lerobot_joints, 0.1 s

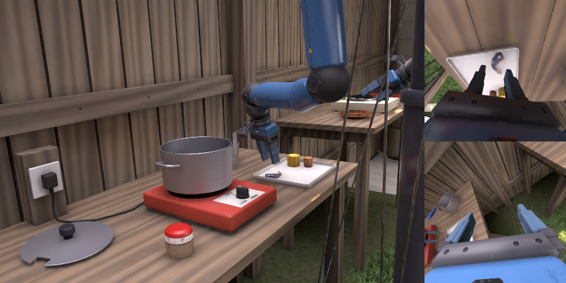R joints 38 -11 111 52 -80 133, 463 -296 233, 69 44 -57, 30 -90 -32, 94. L joints 10 -17 104 15 -86 -87, 337 203 79, 6 -25 -97, 97 25 0, 42. Torso joints 800. Base. Camera -745 715 423, 94 -27 -23, -29 -96 -6
{"right_j1.pos": 38.1, "right_j2.pos": -10.5, "right_j3.pos": 110.7, "right_j4.pos": 51.7, "right_j5.pos": -80.1, "right_j6.pos": 132.8, "right_grip.pos": 100, "left_j1.pos": 9.9, "left_j2.pos": -16.8, "left_j3.pos": 104.3, "left_j4.pos": 14.8, "left_j5.pos": -86.4, "left_j6.pos": -86.5, "left_grip.pos": 45, "t1.pos": 800.0, "forward.pos": 0.0, "left.pos": 0.0, "turn_left.pos": 0.0}

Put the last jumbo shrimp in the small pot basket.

{"right_j1.pos": 38.0, "right_j2.pos": -10.5, "right_j3.pos": 110.7, "right_j4.pos": 51.7, "right_j5.pos": -80.1, "right_j6.pos": 132.8, "right_grip.pos": 100, "left_j1.pos": 10.0, "left_j2.pos": -16.8, "left_j3.pos": 103.7, "left_j4.pos": 15.0, "left_j5.pos": -85.6, "left_j6.pos": -85.7, "left_grip.pos": 45, "t1.pos": 800.0, "forward.pos": 0.1, "left.pos": -0.1, "turn_left.pos": 0.0}
